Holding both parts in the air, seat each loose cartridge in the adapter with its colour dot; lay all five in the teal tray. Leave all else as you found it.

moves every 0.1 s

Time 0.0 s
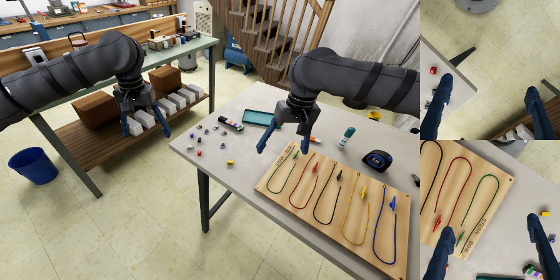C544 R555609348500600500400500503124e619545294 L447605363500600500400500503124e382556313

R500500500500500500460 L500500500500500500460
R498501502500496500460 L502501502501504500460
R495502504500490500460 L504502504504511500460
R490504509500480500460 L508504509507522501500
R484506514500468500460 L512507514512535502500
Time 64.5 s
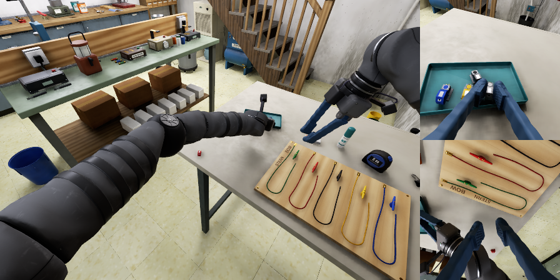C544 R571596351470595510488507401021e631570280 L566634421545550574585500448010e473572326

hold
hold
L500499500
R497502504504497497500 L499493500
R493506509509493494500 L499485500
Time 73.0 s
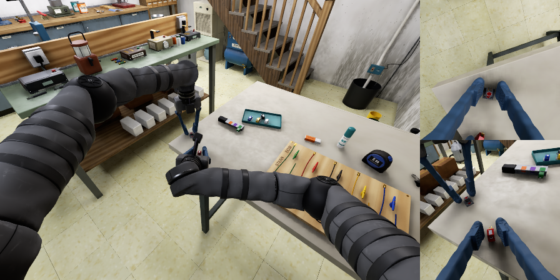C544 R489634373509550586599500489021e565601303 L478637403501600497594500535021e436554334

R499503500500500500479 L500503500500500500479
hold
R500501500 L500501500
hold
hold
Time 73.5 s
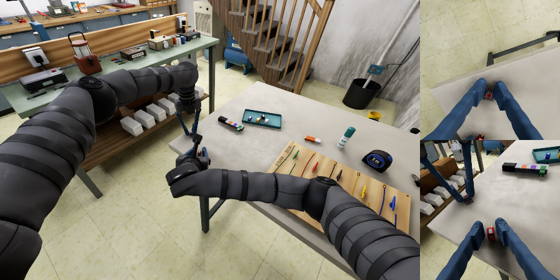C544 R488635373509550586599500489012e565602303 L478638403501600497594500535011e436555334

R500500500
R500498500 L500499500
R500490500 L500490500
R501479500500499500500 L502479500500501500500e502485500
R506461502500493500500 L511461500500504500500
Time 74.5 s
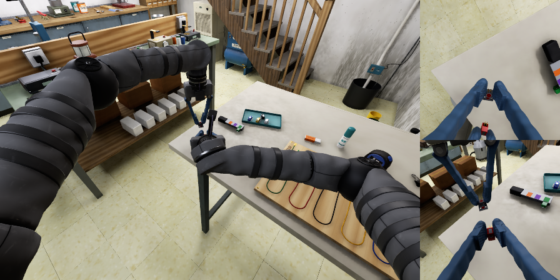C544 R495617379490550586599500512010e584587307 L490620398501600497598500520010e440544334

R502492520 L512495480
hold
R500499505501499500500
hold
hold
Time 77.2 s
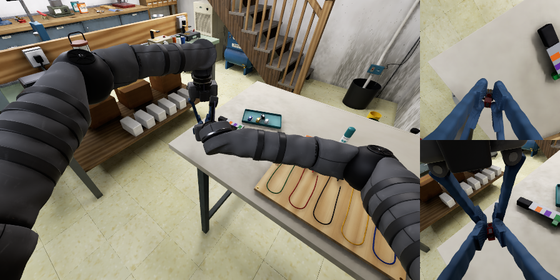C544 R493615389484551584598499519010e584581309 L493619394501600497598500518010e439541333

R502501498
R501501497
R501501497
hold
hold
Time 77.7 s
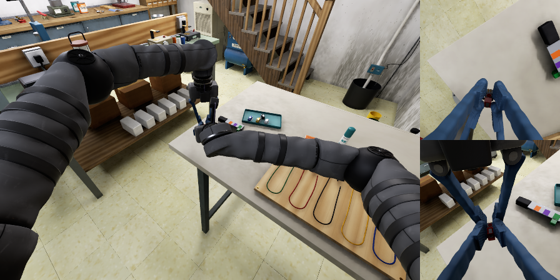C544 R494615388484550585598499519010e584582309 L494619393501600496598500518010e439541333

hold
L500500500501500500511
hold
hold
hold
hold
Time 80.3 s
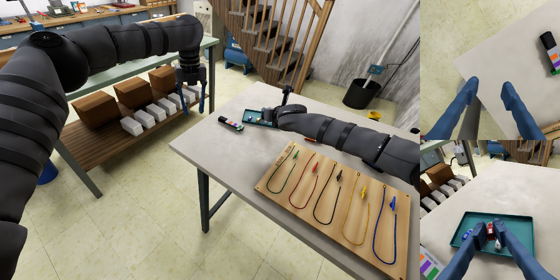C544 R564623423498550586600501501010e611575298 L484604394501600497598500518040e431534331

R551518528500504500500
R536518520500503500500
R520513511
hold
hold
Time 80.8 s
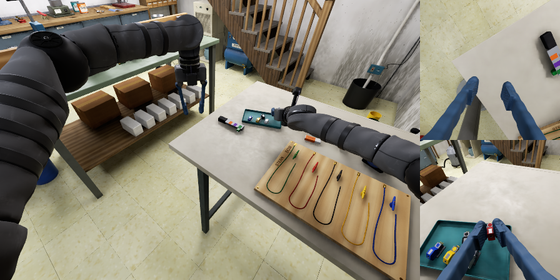C544 R576628429501550587600501498010e609576299 L484604394501600497598500518040e431534331

hold
hold
hold
R499505500501501500500
R499510500501501501500
R499513500
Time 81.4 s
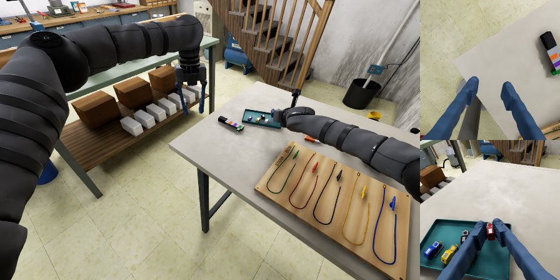C544 R576630429501550587600501498010e609577299 L484604394501600497598500518040e431534331

R500513500
R500511500
R500509500
hold
R500502500500500500510
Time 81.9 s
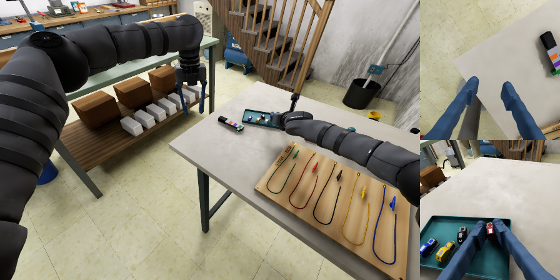C544 R576633429501549587600502497010e608580298 L484604394501600497598500518040e431534331

R500501500500500500509
hold
hold
hold
hold
R500498500
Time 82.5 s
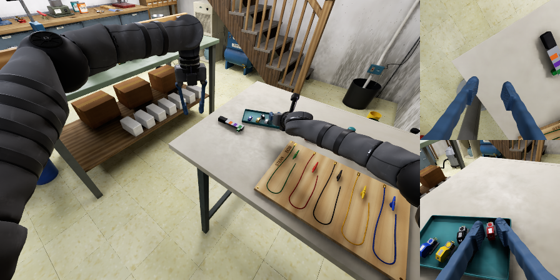C544 R576634429501549587600502497019e608580298 L484604394501600497598500518040e431534331

R500491500
R501481500
R505466497
R511455493500500500521
R522451487
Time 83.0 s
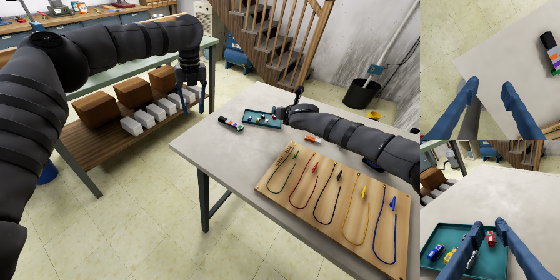C544 R578623428502549587600502497019e611575298 L484604394501600497598500518040e431534331

R530455483
R531467483
R525479485
R516489490
hold
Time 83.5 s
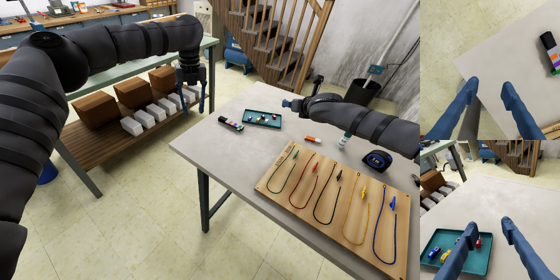C544 R587613422501549587600502497040e621567291 L484604394501600497598500518040e431534331

hold
hold
hold
hold
hold
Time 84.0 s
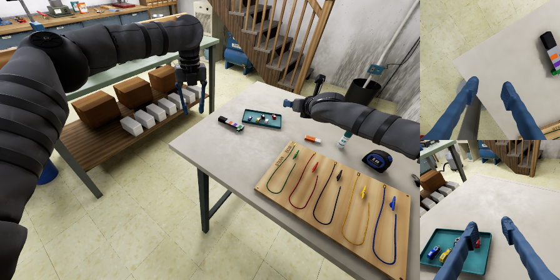C544 R588612422501549587600502497040e622567290 L484604394501600497598500518040e431534331

hold
hold
hold
hold
hold
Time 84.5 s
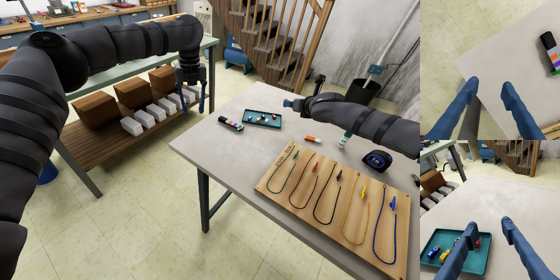C544 R588612422501549587600502497040e622567290 L484604394501600497598500518040e431534331

done
